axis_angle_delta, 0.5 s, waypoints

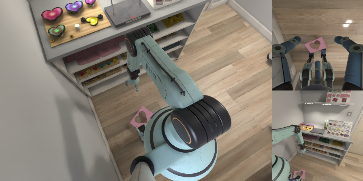R 432 0 515, 0 0 -100, -49 -87 0, 99, tips 0 -57 147, 50 29 146, -50 29 146. Base. Head -27 69. Camera 21 185 1533, 32 -16 -93, -45 -89 0

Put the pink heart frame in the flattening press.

position: -0.2 0.1 -12.1; gripper: 9.9; index: 0.0 0.0 0.0; middle: 0.0 0.0 0.0
base: 0.0 0.0 0.0
head: 0.1 0.0
